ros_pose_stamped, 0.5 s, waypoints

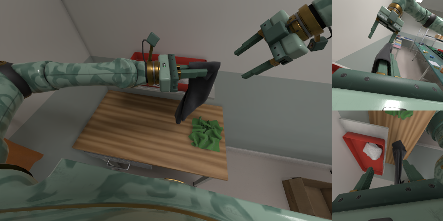R 472 -148 1327, 13 51 -85, -91 -29 -31, 75. L 405 -25 1329, 25 -97 0, -97 -25 1, 4. Base. Head 11 54. Camera 92 14 1555, 57 12 -81, 20 -98 0
right_pose: {position: {x: 0.4724, y: -0.1476, z: 1.3271}, orientation: {x: -0.797, y: 0.537, z: 0.095, w: 0.259}}
right_gripper: {position: 0.0750}
left_pose: {position: {x: 0.4052, y: -0.0250, z: 1.3285}, orientation: {x: 0.563, y: -0.429, z: 0.557, w: 0.435}}
left_gripper: {position: 0.0045}
base: {forward: 0.0000, left: 0.0000, turn_left: 0.000}
head: {pan: 0.199, tilt: 0.949}

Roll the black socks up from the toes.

right_pose: {position: {x: 0.4615, y: -0.1548, z: 1.3220}, orientation: {x: -0.795, y: 0.583, z: -0.009, w: 0.166}}
right_gripper: {position: 0.0830}
left_gripper: {position: 0.0060}
base: {forward: -0.0001, left: 0.0000, turn_left: 0.000}
